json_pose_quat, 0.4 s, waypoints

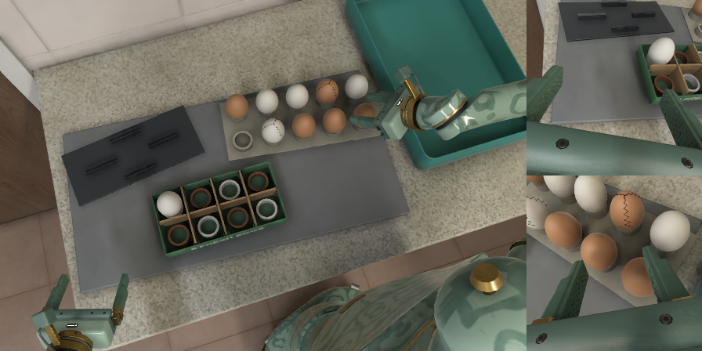R 443 -282 132, 68 22 -70, 30 -95 -1, 58. L 448 363 173, 69 -48 -54, -57 -82 0, 100. Base. Camera 188 166 1044, 27 -19 -94, -58 -81 0
{"right": {"position": [0.443, -0.282, 0.132], "rotation": [0.062, -0.912, -0.140, -0.380], "gripper": 0.058}, "left": {"position": [0.448, 0.363, 0.173], "rotation": [0.145, 0.836, -0.263, 0.460], "gripper": 0.100}, "base": [0.000, 0.000, 0.000]}

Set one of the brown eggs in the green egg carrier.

{"right": {"position": [0.438, -0.309, 0.126], "rotation": [0.059, -0.913, -0.134, -0.380]}, "left": {"position": [0.448, 0.364, 0.172]}}
